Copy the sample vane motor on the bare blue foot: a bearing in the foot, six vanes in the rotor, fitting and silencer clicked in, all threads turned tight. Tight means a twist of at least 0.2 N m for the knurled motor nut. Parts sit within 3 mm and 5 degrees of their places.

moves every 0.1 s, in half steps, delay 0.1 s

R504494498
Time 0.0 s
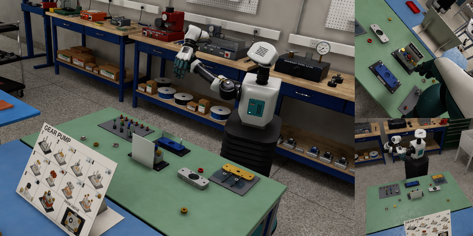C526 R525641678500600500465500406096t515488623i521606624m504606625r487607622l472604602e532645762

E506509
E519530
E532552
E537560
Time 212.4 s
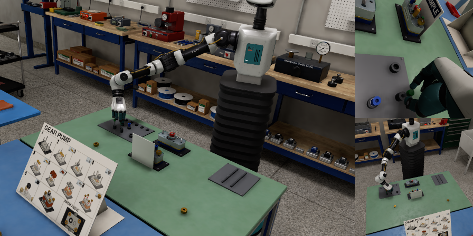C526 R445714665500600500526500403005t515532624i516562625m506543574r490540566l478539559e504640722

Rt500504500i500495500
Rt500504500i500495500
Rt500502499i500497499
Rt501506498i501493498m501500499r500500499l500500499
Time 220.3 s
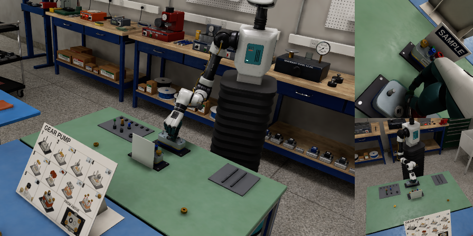C526 R517712628501600500450500413001t515535624i516558625m507545563r490543555l478542551e557680722

Rt500496500i500504500
Rt500495500i500504500
hold
Rt500496500
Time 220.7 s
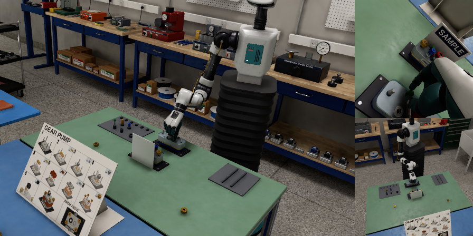C526 R517712628501600500450500413005t515533624i516561626m507545563r490543555l478542551e557680722

hold
Rt500497500
hold
Rt500497501
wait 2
R503472500t500496501i499502500m500498503r500499504l500499501
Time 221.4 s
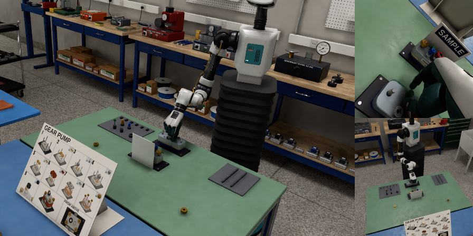C526 R517712628501600500450500413009t515529624i516563626m507545563r490543555l478542551e557680722

R503442500i499503500m500497505l500498505
R502408499t500499500m500499507r500498507
R496396495t500501500r500499504l500499503
R470402477500498500500t500502500m500500504l500500502
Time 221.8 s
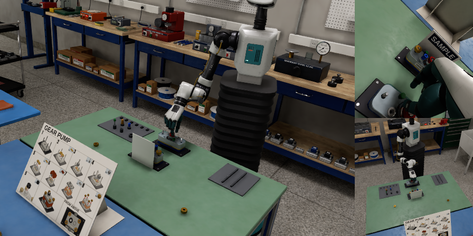C526 R517700628500600500450500413013t515526625i515566626m507543569r490541561l478540556e555680721

R436422461500494500500m499500502r500500502
R397448470502492499500m499500502l501500502
R376466491500492500500m500500502r500500502
R365482517500492500500m500500502r500500502l500500502
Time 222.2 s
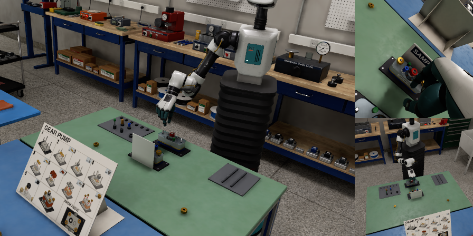C526 R503687623501600501453501412011t515528625i515566626m506543572r490541564l479539557e538673714

R365488534498492501500m500501502l500500502
R369496546498490501500r500500502
R374500552498490501500r500499501
R375506557498492501500
